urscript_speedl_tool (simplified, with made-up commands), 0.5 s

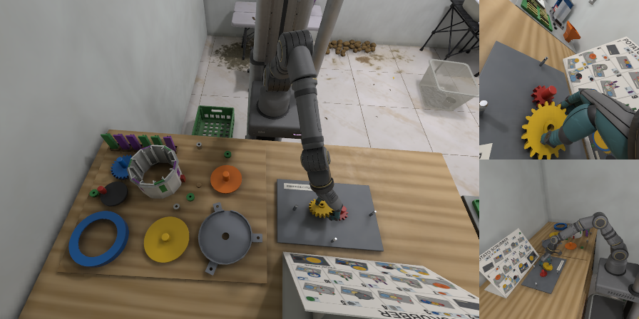R 276 733 268, -5 100 0, 67 4 -74, 37, tips 13 13 107, 17 65 106, 3 61 104. Base. Camera 1621, 0 85 53, 100 0 0

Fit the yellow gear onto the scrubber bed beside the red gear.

speedl(in_tool([0.000, 0.001, -0.002, 0.02, 0.00, 0.00]), a=5)
rq_move(213)
set_thumb([0.003, 0.023, -0.009])
set_index([0.000, -0.024, -0.006])
set_middle([0.002, -0.022, -0.001])
set_base([0.000, 0.000, 0.000])
